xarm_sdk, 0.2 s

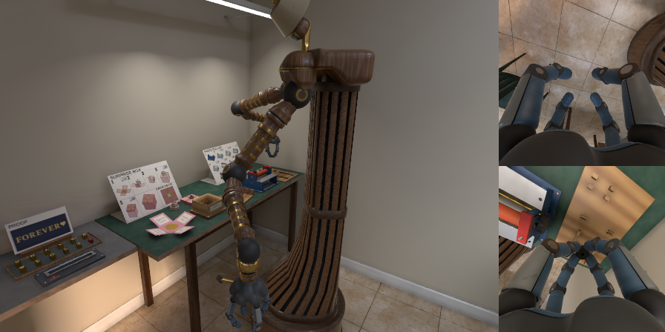R 187 -795 191, 0 0 -100, -74 -67 0, 20, tips 0 -18 179, 20 0 179, 0 21 180, -20 0 178. L 257 738 -2, 0 0 -100, 52 -86 0, 59, tips 0 40 179, 39 0 179, 0 -39 179, -39 0 179. Base. Camera 190 1549 826, 8 -95 -30, -100 -8 0
right.set_servo_cartesian([186.6, -795.3, 191.2, -180.0, -0.2, -47.9])
right.set_gripper_position(85)
right.move_thumb(0.0, -17.8, 179.0)
right.move_index(19.7, -0.3, 179.4)
right.move_middle(0.3, 21.3, 179.8)
right.move_ring(-19.7, 0.4, 178.4)
left.set_servo_cartesian([256.8, 737.8, -2.0, 180.0, 0.2, 31.0])
left.set_gripper_position(258)
left.move_thumb(0.0, 39.5, 178.6)
left.move_index(39.3, 0.0, 178.6)
left.move_middle(0.0, -39.3, 178.6)
left.move_ring(-39.3, 0.0, 178.6)
base.move(0.0, 0.0, 0.0)

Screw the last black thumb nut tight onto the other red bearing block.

right.set_servo_cartesian([189.3, -768.3, 190.8, -180.0, -0.2, -38.9])
right.set_gripper_position(21)
right.move_thumb(0.0, -2.6, 170.2)
right.move_index(-4.3, -0.2, 165.2)
right.move_middle(1.1, -3.7, 164.8)
right.move_ring(0.3, -0.4, 166.4)
left.set_servo_cartesian([256.5, 737.7, -2.2, 180.0, 0.2, 31.0])
left.move_thumb(0.0, 39.7, 178.4)
left.move_index(39.8, 0.0, 178.4)
left.move_middle(0.0, -39.3, 178.4)
left.move_ring(-39.6, 0.0, 178.4)
base.move(0.0, 0.2, 0.0)
